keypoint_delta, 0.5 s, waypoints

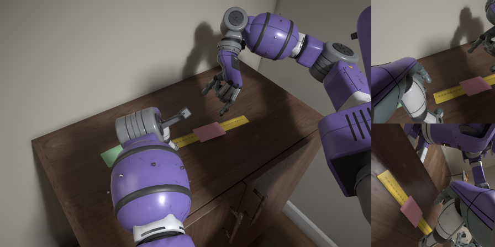R 109 518 609, -52 82 -24, 45 2 -89, 54, tips 15 0 124, 15 94 126, 6 44 74, -10 40 66. L -14 527 476, 42 88 21, 45 -1 -89, 39, tips 15 -9 115, 15 -84 116, 6 -43 74, -10 -40 66. Camera 609, 4 71 70, 100 -5 0

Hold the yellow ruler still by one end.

done
